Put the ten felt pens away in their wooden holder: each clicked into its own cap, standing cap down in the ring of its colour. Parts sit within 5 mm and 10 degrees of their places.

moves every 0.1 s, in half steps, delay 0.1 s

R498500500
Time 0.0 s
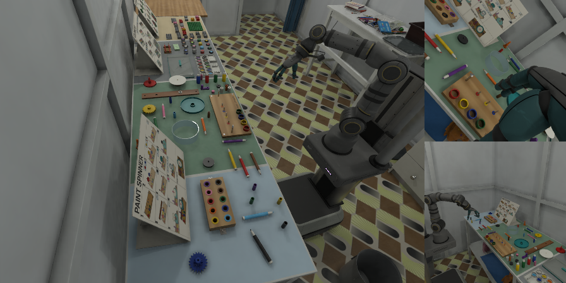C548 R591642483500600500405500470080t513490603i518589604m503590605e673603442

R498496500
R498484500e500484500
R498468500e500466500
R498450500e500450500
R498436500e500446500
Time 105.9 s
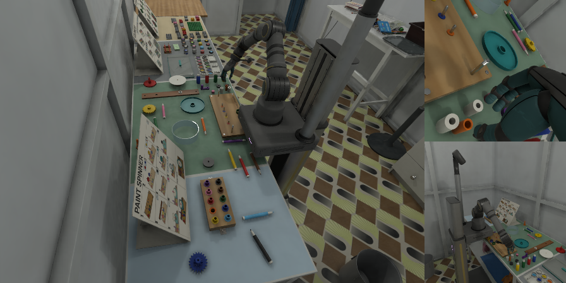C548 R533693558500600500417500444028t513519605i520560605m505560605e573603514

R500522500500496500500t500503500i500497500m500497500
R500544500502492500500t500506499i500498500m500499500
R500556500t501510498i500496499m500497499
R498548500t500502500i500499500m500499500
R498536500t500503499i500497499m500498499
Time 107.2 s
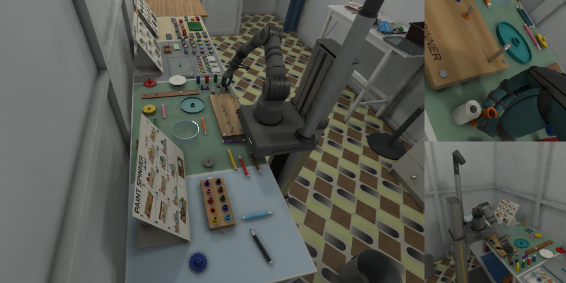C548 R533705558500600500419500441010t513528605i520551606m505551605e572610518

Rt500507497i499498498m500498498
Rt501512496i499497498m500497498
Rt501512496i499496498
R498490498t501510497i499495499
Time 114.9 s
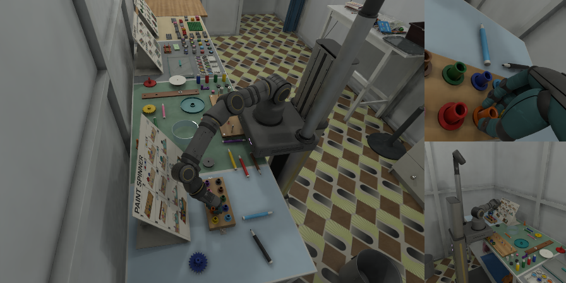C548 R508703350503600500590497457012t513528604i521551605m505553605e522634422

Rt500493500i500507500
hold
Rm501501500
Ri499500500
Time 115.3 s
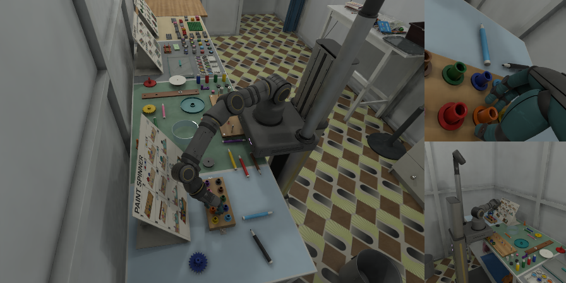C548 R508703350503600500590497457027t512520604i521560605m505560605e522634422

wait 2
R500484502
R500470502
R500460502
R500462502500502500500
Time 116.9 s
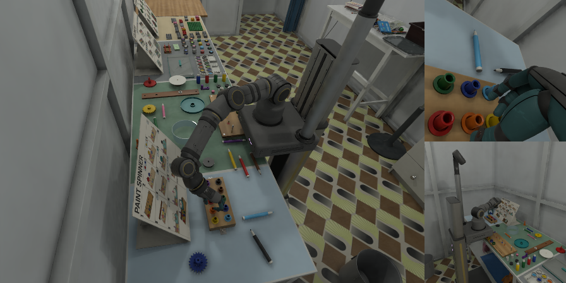C548 R508696350503600500590497456038t512508606i518573607m503546594e522630423

Ri496512497
Rt501493498i497504498m500500489
hold
Rm500500497
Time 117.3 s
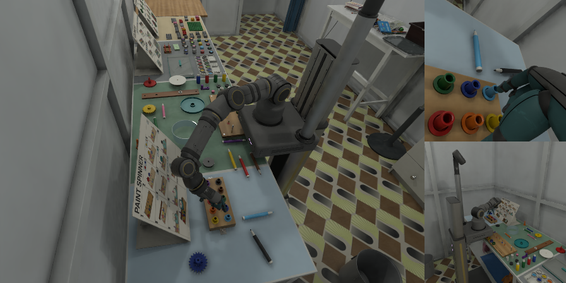C548 R508696350503600500590497456060t513490603i513588604m505537564e522630423

R500496502t500508501i500493501
R502482502t500513501i500487501
R504464502502502498500t500516501i500483501
R512442500502510498500t500513500i500486500
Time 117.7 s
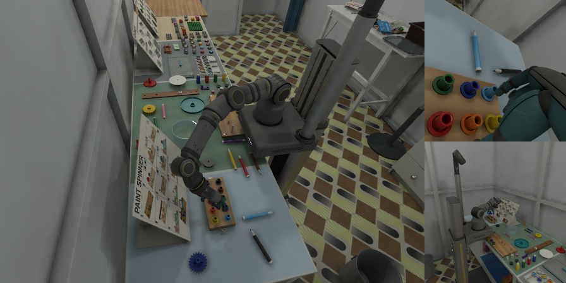C548 R508695350503600500590497456046t513499604i513579605m505537563e522629423

R522430500504518496500t500513500i500486500
R538434498506530494500t500514500i500488500
R550450495508538490500t500504500i500497500
R558472493510544488500t500506499i500495499m500500498
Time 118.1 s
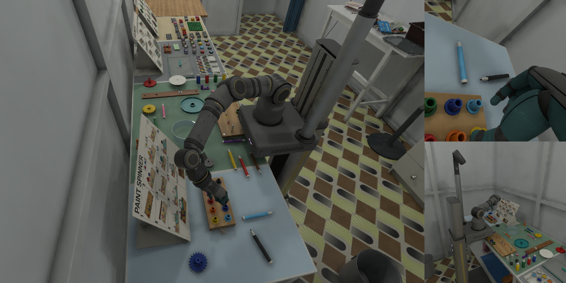C548 R513684349505600502584497446022t513515604i513562605m505537563e522621426

R558490493510546488500t499500500i500498500m501500500
R560504495510548488500t500503500
R558514495510548490500t500500501i500500501m500500501
R558524495510548490500t500506499i500496499m500500499
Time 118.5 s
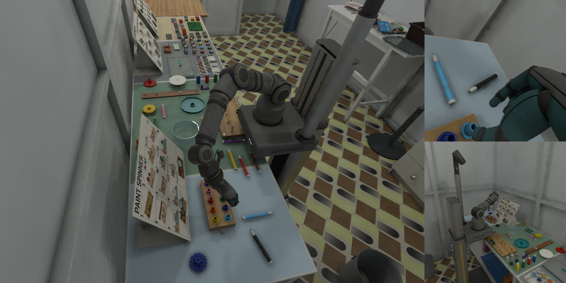C548 R523683348513599505566496425019t513517604i513560605m506536562e524612431

R558530495510546490500t500501500i499500500m499500500
R558536495508546488500t500505499i500496499m500500499
R558542495508546490500t500499501i500502501m500500501
R554548495508544490500t500503500i500497500m500501500
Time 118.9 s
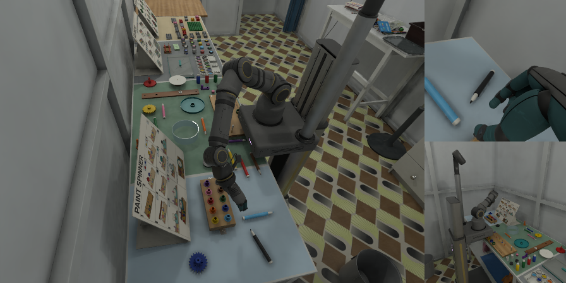C548 R533688347521598507543497410014t513520604i513558605m505536562e526606433

R550550495508538492500t500499500i500502500m500500501
R536548498506528494500t500499500i500501500
R522542500504518496500
R510528500
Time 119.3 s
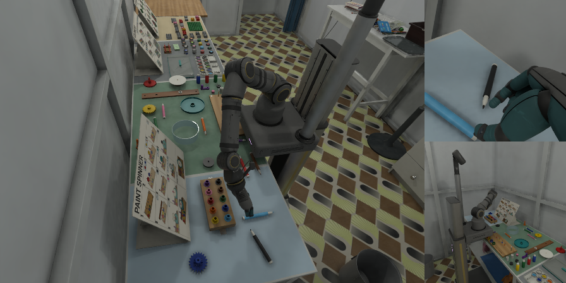C548 R541697346526596506523500403015t513520604i513559605m505536563e528606431

hold
hold
hold
hold
R500520504t500501500
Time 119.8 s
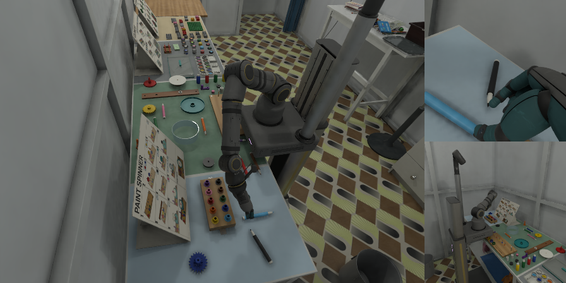C548 R542699346527596506520500402016t513519604i513560605m505536563e527607430

R500542504498500500500t500505499i500496499m500500499
R500558504t500502500i500498500m500501500
R500558502t500502500m500500499
R500546502t500505499i500496499m500500499
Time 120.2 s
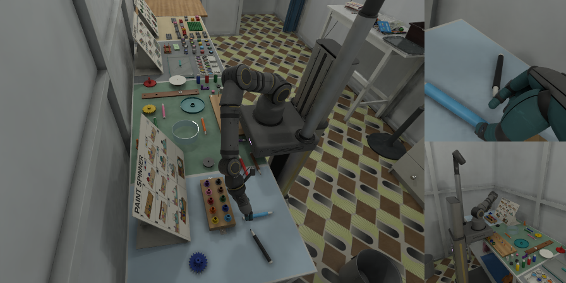C548 R542706346527596505520500402012t513522604i513558605m505537562e526611429

R500532502t500503500i500497500m500500501
R500516502t500503500i500497500m500500501
Rt500502501i500498501
Rt500502501i500497501
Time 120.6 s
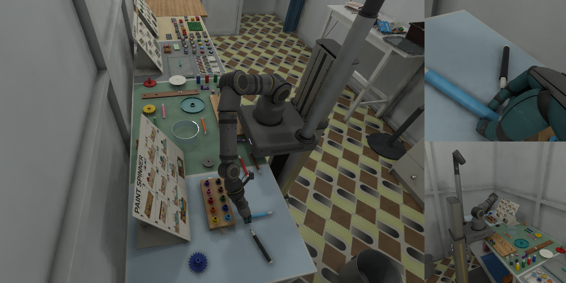C548 R542711346527596505520500402008t513525604i513555605m505537562e524616428

Rt500503500i500496500
Rt500505500i500494500
Rt500506500i501494500
Rt499502500i500497500
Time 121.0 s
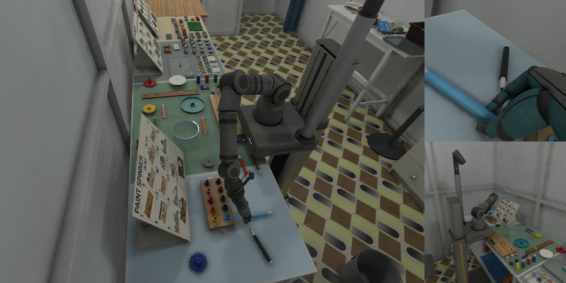C548 R542711346527596505520500402004t513527605i513551606m505537563e524615428

Rt500506498i501495498m500500499
R500494502t500510496i501491496m500500497
R500478502t501514495i502488495
R500452502t501511496i502491496m500500497
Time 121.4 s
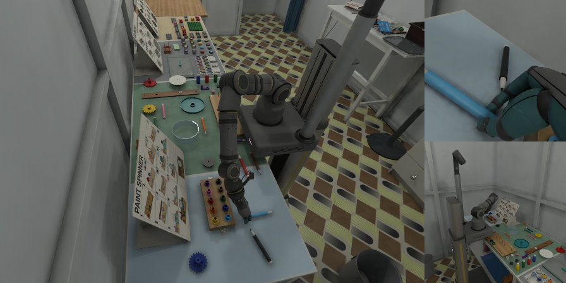C548 R542711346527596505520500402002t513528605i513549605m505537561e524615428

R500428502t501506498i501494498m500500497
R498404506500502502500t501505499i501495499
R498384512500502506500m500500497
R498368520502502512500t501506498i501493498
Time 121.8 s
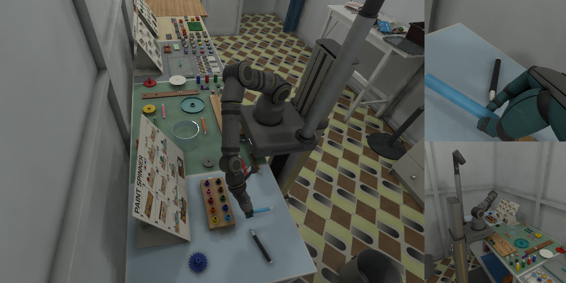C548 R542699346526596505520500402003t513528604i513550606m506537558e526608430

R500364528502504518500t501508497i501492497m500500497
R498364536502506526500t501509497i501491497
R498370542502508534500t501511497i501490497m500500498
R497380544502510542500t501512496i502489496m500501498
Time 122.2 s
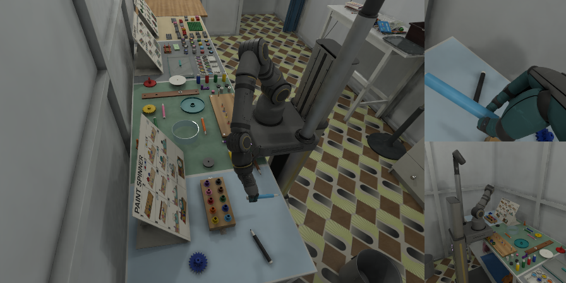C548 R541677351515599505517502401002t513528604i513549605m506537555e538591438

R496396540505510544500
R494412534505512546500
R490426526505512546500
R488438520503512546500
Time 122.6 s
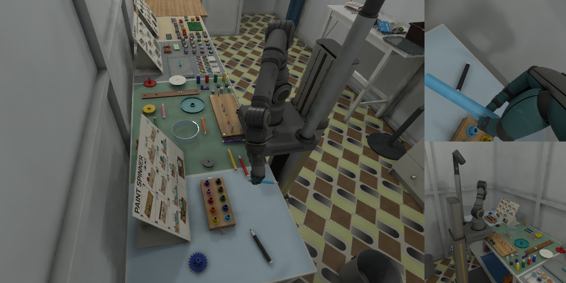C548 R540660357490599507510508401002t513529604i514549605m506538553e559578446

R488448514503510544500
R488458508502510542500
R488464504502510540500t501508498i501492497
R488472500502510536500t500504499i500495498
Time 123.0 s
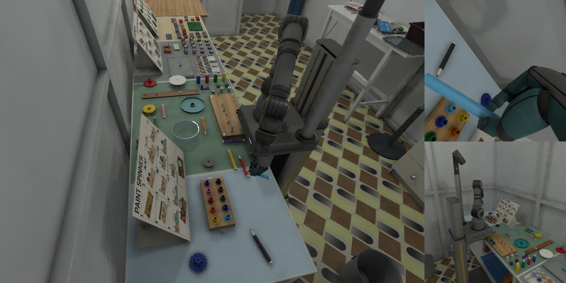C548 R538651359466594510501511401002t513529604i514550605m506538553e571576451

R488476496502510536500m500500501
R488480492502510534500t501505499m500499502
R486482490502510536500
R486486486502510538500
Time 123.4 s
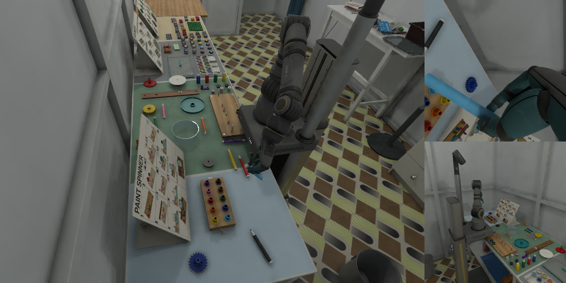C548 R535647359448584514493512401003t513528604i513550605m506537554e572576451

R484488482500510540500
R482492476500512542500
R478498472501512544500t500507498i501494498
R478504466503514546500t500508498i501493498
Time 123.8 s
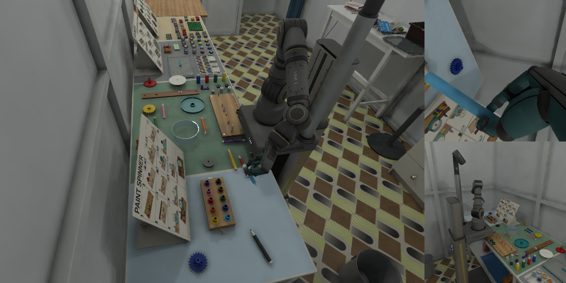C548 R532645356432571519484510402003t513528605i513550605m506537555e569577447

R476512460501514548500t500510497i501492497m500501499
R476524458503514548500t501511497i502490497
R475538454503514548500t501511496i502489496m500501498
R477558456503512544500t502512496i502488496
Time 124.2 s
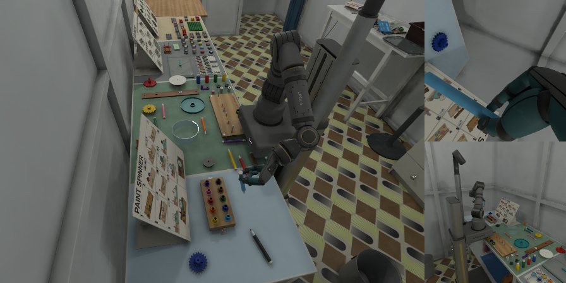C548 R528647349417550526474506404003t513529604i513550605m506538554e562582434

R480580460502510540500
R484592470500508530500
R488592482500504520500t501511496
R494578492500502510500
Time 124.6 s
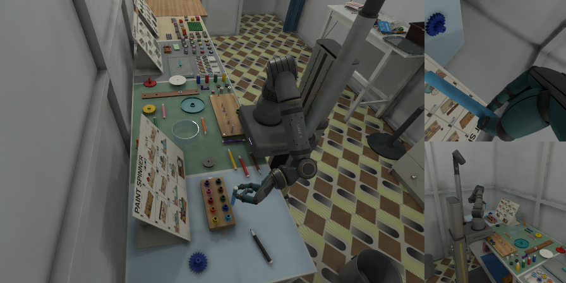C548 R525659342410531532466501406002t514529604i513550605m506538553e559595416

R496562498t500507498i501492498
R498542500t500504499i501495499m500500501
hold
Rm500499502
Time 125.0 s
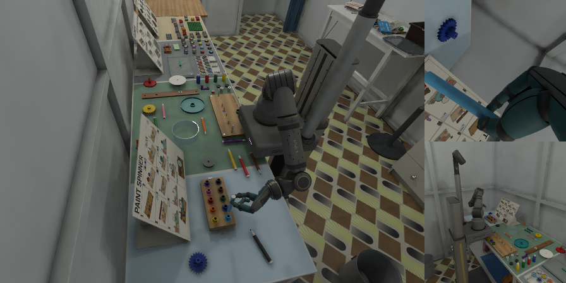C548 R524669341410528533466500406003t513528604i513550606m506538553e558602409

hold
hold
R498510502498500500500
R498520504496500500500
R498530504
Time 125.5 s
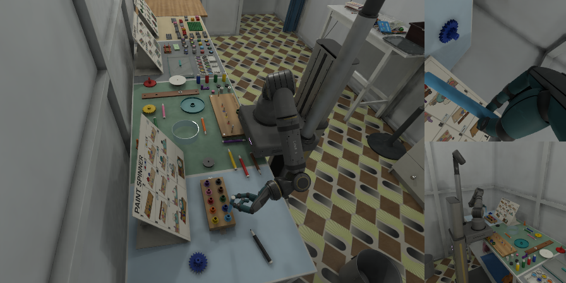C548 R524670342410528532466500406003t513528604i514550606m506537555e558603409

R498532502
R498524502
hold
hold
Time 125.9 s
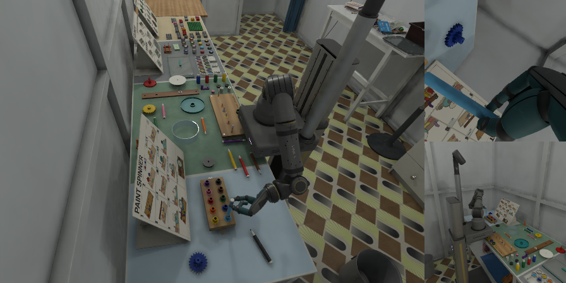C548 R524675342410528532466498406003t513528604i514550606m506537555e558606407

hold
R498508500498500500500t501507498i501493497m500500501
R498516500t501511497i501489496
R498522500t502514496i502487495m500500499
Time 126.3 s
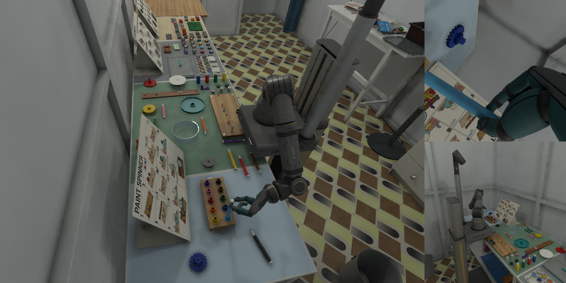C548 R524676342410528532466498406003t513528604i514550605m506537555e558606407

R498520500t502514495i502487495m500501498
R500518502
R500516502
R500514502
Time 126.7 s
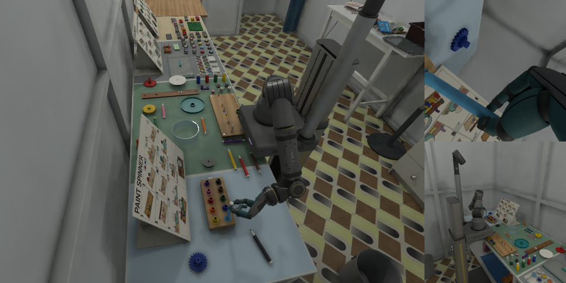C548 R524680341410528532466498406002t513529604i513549605m506538553e558609405

R498514502
R498514502t503516494i503484493m500500499
R498516502t505519493i504481492
R498516502t506522491i504478490
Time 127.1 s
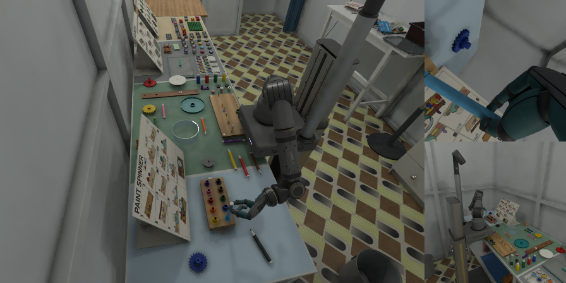C548 R524681341409528532466497406002t510529604i513550605m506538553e558610405

R498516504t507524490i505475488
Rt509527488i506473486
Rt509527487i506472485
R498502502t507528486
R496492502e492494506
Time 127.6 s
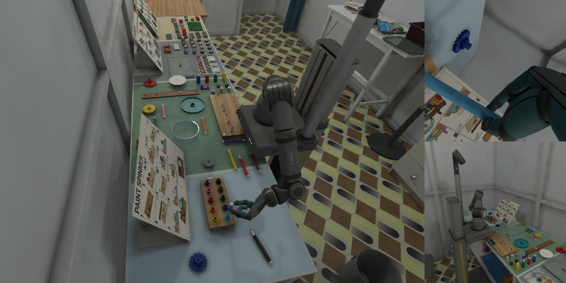C548 R524681341409528532466496406001t509530604i513550605m506538553e558611404

R496482502
R496476504
R498478504t505524489i505474487
Rt504517493i504481492
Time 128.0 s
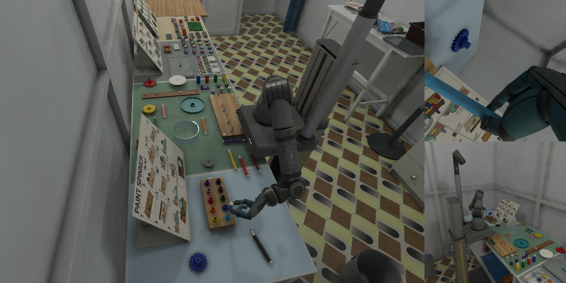C548 R524680341410528532466497406001t510530604i513550605m506538553e557609405

Rt503512496i502486495
hold
hold
R500508500
